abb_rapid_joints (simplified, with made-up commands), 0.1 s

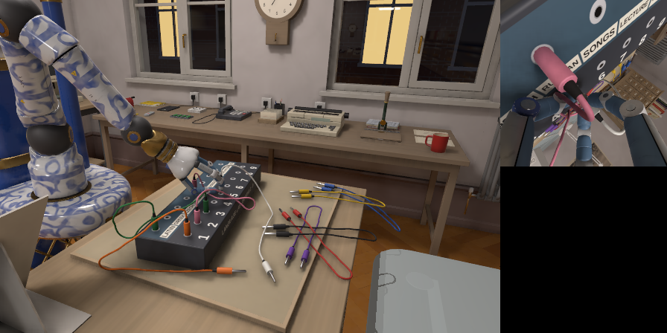R joints 45 26 59 138 -26 -16 -16, 500 175 103, 57 52 -63, 41 48 77, 17, tips 0 -20 146, 12 8 146, -13 8 146. Torso joints 507. Base. Camera 983 -508 478, -45 81 -36, 87 49 1
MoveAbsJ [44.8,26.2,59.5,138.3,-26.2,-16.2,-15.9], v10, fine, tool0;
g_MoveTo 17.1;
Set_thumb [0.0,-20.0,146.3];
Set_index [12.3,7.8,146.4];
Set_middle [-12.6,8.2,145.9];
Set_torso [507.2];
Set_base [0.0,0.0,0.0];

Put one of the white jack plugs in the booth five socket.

MoveAbsJ [44.2,26.4,58.9,138.2,-26.0,-16.2,-16.2], v30, fine, tool0;
g_MoveTo 1.6;
Set_thumb [0.0,-20.7,146.5];
Set_index [3.8,4.7,142.6];
Set_middle [-4.1,5.3,142.3];
Set_base [-0.1,0.1,0.0];
